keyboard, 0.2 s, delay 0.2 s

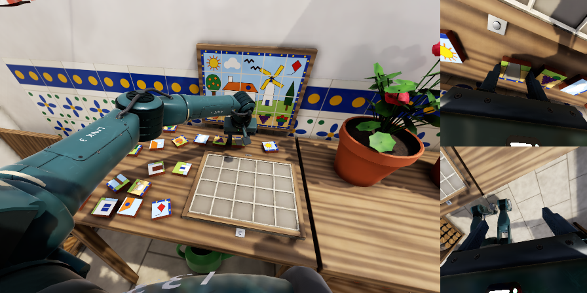R 367 215 64, 0 100 0, 93 0 -37, 110. L 72 475 576, 3 95 33, -100 0 7, 51. Base. Head 22 41. Camera 1296, 0 66 75, 100 0 0

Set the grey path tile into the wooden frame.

L> a1 r17 s12 q8 x8
